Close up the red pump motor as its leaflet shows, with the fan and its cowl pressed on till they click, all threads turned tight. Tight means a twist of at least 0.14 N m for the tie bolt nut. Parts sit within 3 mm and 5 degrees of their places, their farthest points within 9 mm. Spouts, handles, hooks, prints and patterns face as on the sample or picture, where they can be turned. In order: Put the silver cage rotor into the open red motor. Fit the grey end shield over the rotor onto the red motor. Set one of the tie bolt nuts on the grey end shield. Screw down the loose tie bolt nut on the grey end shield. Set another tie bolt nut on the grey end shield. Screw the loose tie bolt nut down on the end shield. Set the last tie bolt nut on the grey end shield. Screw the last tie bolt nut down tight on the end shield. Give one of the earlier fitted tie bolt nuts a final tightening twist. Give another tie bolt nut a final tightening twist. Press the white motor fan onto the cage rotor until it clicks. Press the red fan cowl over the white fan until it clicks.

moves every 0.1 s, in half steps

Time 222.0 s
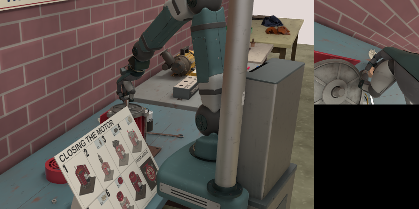C520 R473635620507599491442511580002t518534606i519559608m507544563e532531544

Rt499498500i501505500m500500503
Rt496498500i504503500m500500503
Rt492500500i508500500m500500503
Rt490502500i509497500
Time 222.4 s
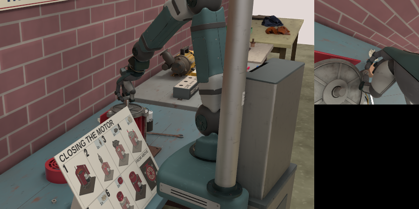C520 R473636620507599491442511580006t514532605i523563608m507544567e532531544

Ri506496500
Rt498504500i501494500m500500501
Rt503506499i497493498
Rt505507499i495492498m500500501
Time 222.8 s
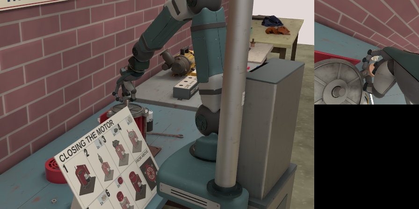C520 R473636620507599491442511580000t508536605i527557607m507544568e532531544

Rt505505499i496495498m500500501
hold
Rt505504498i498496498
Ri498496498m500500501
Rt505504498
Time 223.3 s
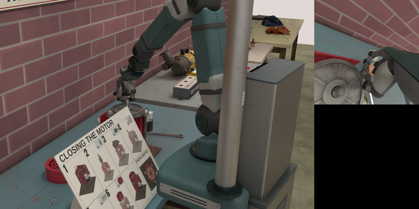C520 R473635620507599491442511580000t511537606i525557608m506544570e532531544

Ri497496497
Rt505504498
Ri497496497
hold
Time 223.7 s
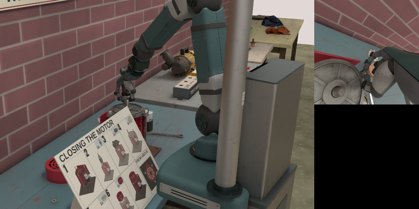C520 R473635620507599491442511580000t512536606i523558608m506544570e532531544

Rt501499500i500501500
Rt500498499i502504499
Rt499497499i502505499
Rt498498500i503503500
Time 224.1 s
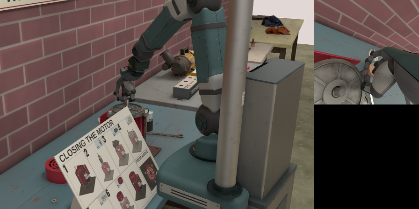C520 R473636620507599491442511580004t512534605i525562607m506544570e532531544

Rt496499500i503500500
Rt495501500i504498500
Ri503498500
Rt499502500i501497500
